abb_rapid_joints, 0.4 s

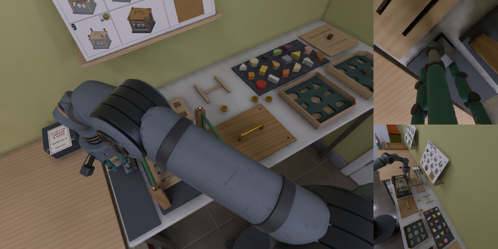R joints -59 28 70 55 -17 64 14, 560 391 44, -1 0 -100, -1 -100 0, 47. Torso joints 854. Base. Camera 192 273 670, 53 -19 -82, -46 -89 -9
MoveAbsJ [-59.1,27.8,70.2,55.3,-17.0,64.1,14.2], vmax, fine, tool0;
g_MoveTo 46.8;
Set_torso [854.4];
Set_base [0.0,0.0,0.0];

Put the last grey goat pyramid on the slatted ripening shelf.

MoveAbsJ [-58.8,27.5,70.5,54.9,-17.0,64.2,14.2], vmax, fine, tool0;
g_MoveTo 37.7;
